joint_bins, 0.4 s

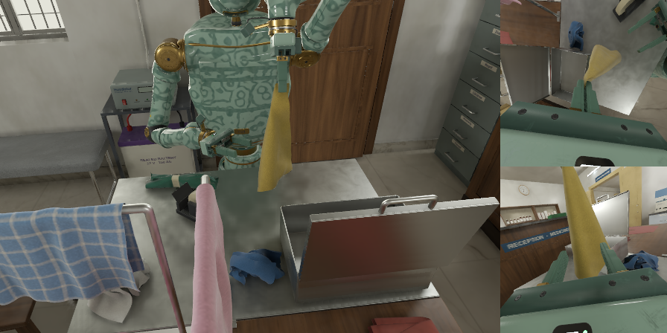R joints 12 22 -34 127 44 -20 -11, 451 1 202, 64 76 14, 77 -64 0, 60. L joints 158 19 -128 88 154 -85 -13, 529 114 425, 35 -1 -94, -94 -1 -35, 2. Torso joints 292. Base. Camera 1322 26 769, -81 0 -59, 2 100 -3

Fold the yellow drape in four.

128 128 128 128 128 128 128 140 120 125 143 127 106 113 129 7 128 128 128 128
